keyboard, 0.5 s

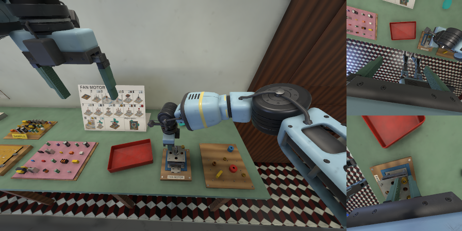R -16 498 329, 0 100 0, 5 0 100, 23. L -201 144 238, 0 100 0, 100 0 -3, 110. Base. Head 2 42. Camera 607, 0 67 74, 100 0 0

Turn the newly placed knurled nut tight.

R> q42
